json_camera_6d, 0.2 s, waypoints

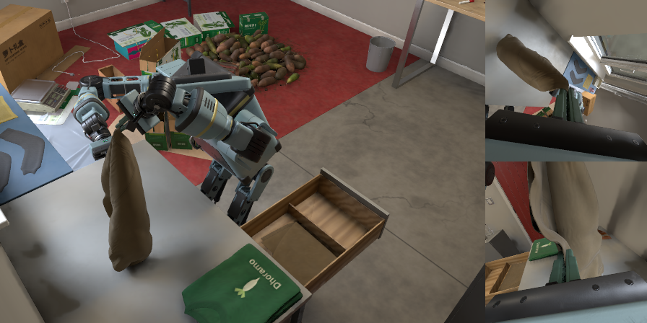R -431 20 1512, 54 74 -40, -82 36 -45, 3. L -349 -101 1251, -67 35 65, -60 -78 -20, 3. Base. Camera 1558, 2 -74 -68
{"right": {"position": [-0.431, 0.020, 1.512], "rotation": [0.190, -0.569, -0.800, -0.818, 0.358, -0.449], "gripper": 0.003}, "left": {"position": [-0.349, -0.101, 1.251], "rotation": [-0.440, 0.523, -0.730, -0.598, -0.777, -0.196], "gripper": 0.003}, "base": [0.000, 0.000, 0.000]}

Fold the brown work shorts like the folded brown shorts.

{"right": {"position": [-0.442, 0.006, 1.510], "rotation": [0.238, -0.515, -0.824, -0.821, 0.346, -0.454], "gripper": 0.002}, "left": {"position": [-0.348, -0.096, 1.253], "rotation": [-0.530, 0.392, -0.752, -0.522, -0.850, -0.075], "gripper": 0.000}, "base": [0.000, 0.000, 0.000]}
